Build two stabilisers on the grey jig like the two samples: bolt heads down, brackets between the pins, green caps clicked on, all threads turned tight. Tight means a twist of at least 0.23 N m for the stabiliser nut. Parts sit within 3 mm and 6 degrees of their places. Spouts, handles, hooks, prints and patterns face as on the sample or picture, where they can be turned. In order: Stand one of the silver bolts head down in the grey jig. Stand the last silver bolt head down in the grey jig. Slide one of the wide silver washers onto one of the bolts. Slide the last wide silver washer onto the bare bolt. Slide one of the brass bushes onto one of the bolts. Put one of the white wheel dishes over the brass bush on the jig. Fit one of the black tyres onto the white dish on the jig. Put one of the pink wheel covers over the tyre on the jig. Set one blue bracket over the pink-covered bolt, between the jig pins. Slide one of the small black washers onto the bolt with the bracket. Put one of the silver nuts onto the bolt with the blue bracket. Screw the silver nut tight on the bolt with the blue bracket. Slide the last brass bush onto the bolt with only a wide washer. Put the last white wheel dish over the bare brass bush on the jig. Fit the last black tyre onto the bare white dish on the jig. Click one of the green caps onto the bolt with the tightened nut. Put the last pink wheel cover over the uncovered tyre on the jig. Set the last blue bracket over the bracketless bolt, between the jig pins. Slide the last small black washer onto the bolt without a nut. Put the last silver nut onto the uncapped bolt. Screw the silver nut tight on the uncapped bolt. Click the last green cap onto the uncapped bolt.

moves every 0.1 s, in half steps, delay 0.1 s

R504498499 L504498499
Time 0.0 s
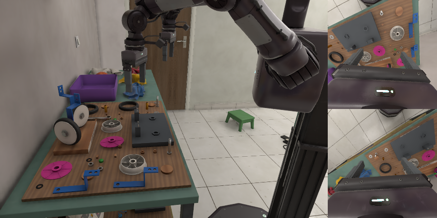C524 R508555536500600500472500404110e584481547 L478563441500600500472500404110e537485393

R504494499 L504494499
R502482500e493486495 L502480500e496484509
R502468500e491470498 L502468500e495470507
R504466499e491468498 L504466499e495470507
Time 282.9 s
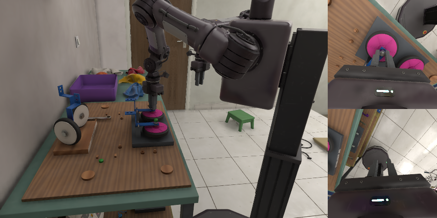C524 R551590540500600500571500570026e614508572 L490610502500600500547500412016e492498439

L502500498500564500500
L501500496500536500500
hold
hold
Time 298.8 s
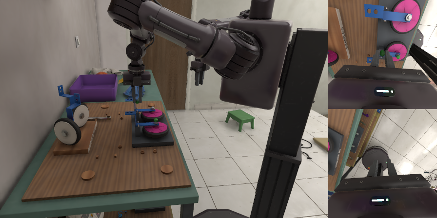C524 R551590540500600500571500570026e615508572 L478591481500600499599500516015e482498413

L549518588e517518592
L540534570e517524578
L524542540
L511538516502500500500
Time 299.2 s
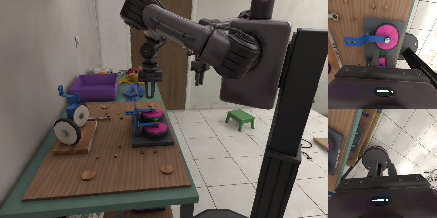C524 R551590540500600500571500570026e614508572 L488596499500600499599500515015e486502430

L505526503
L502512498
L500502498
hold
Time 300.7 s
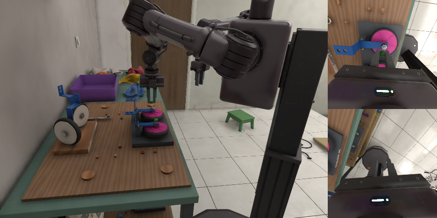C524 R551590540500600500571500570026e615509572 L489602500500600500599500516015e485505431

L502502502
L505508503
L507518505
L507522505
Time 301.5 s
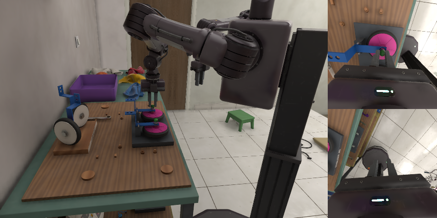C524 R551590540500600500571500570026e614508572 L490608502500600500599500515015e485508434

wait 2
L501502496
L501506496
L501512496
L501518496
L499522496
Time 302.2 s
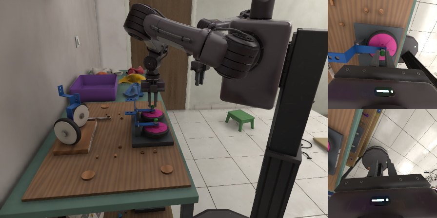C524 R551590540500600500571500570026e614508572 L490608503500600500599500516015e485509434

L499528496
L499532494
L499534494
hold
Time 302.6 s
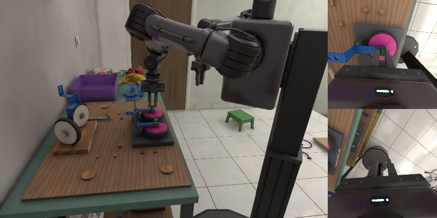C524 R551590539500600500571500570026e614508572 L490608503500600501599500516015e485509434

hold
L499532494
L501528494
L501522494
L501514494
L501506494
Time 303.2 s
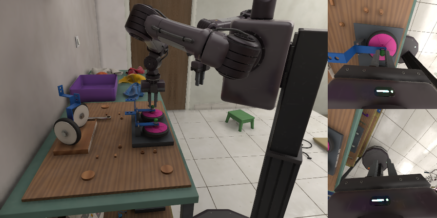C524 R551590540500600500571500570026e614508572 L490608503500600500599500516015e485509434

L501500494
L501496496
L501494496
hold
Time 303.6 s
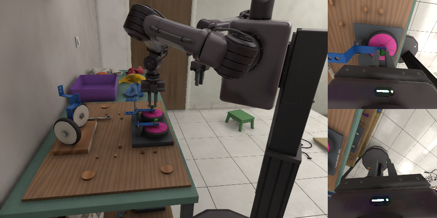C524 R551590540500600500571500570026e614509572 L490608503500600500599500516015e485509434

hold
hold
L502498498
hold
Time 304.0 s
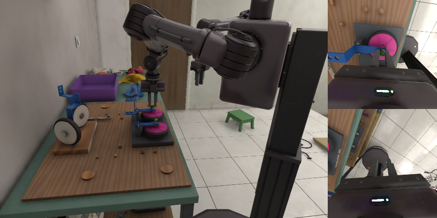C524 R551590540500600500571500570026e615509572 L490608502500600500599500515015e485508434

hold
hold
L501498496500500500510
hold
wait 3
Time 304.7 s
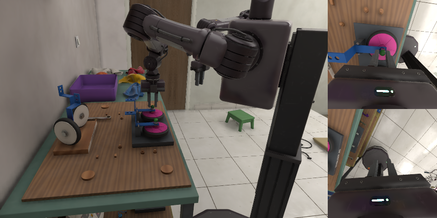C524 R551590540500600500571500570026e615508572 L490608502500600500599500516025e485508434

hold
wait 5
L504500497
hold
hold
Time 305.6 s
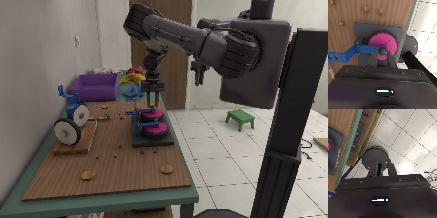C524 R551590540500600500571500570026e614509572 L490608502500600500599500516025e485509434

hold
L500494498
L499488496
L500476488500498500500
L499466476500494500500
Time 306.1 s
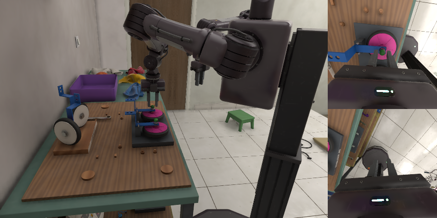C524 R551590540500600500571500570026e614509572 L490606502500600500599500516025e485507433

L501464449500486500500
L499466421500478500500
L499472398500472500500
L499478386500470500500
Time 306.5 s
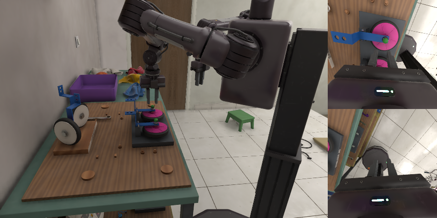C524 R551590540500600500571500570026e614508572 L490599489500600500596500528025e481503417

L498482380500468500500e491488390
L498484380500468498500e507474389
L500486380500468498500e515482387
L500484380498468500500
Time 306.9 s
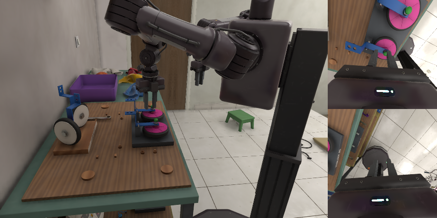C524 R551590540500600500571500570026e615509572 L489595463500600501586500551025e481500390

L500484382498468500500
L499486386500470500500
L497488399500474498500
L498490415498478498500
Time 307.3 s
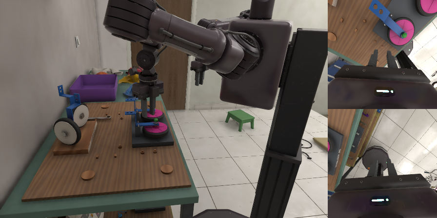C524 R551590540500600500571500570026e615509572 L489592438500600501572499569025e489505364

L501492439498482500500
L500494459498488500500
L501496475498494500500
L500498488
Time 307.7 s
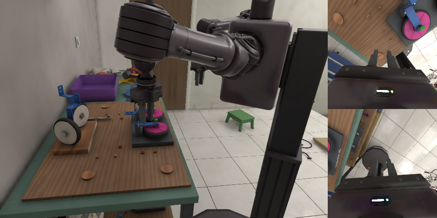C524 R551590539500600500571500570026e614509572 L488590426500600501563499578025e495510354

hold
hold
hold
hold
hold
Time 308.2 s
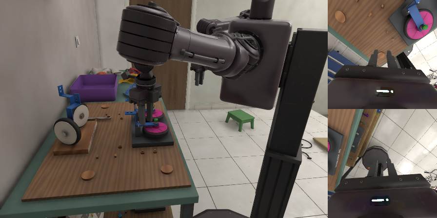C524 R551590540500600500571500570026e614509572 L488590425500600500563500578025e495510353

L502498502
hold
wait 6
L502498500500498500500
hold
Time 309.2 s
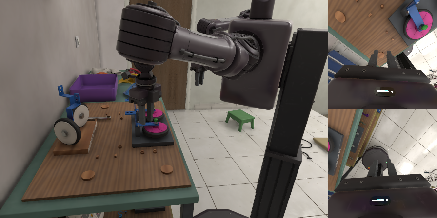C524 R551590540500600500571500570026e614509572 L488590426500600500563500578025e495510354

L502500498500500500500
hold
hold
hold
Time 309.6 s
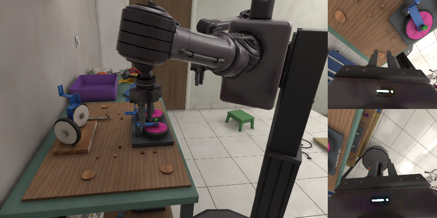C524 R551590540500600500571500570026e614509572 L488590426500600500563500578025e495510354

hold
hold
hold
hold
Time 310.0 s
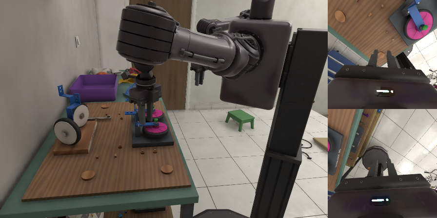C524 R551590540500600500571500570026e614509572 L488590425500600500563500578025e495510354

done
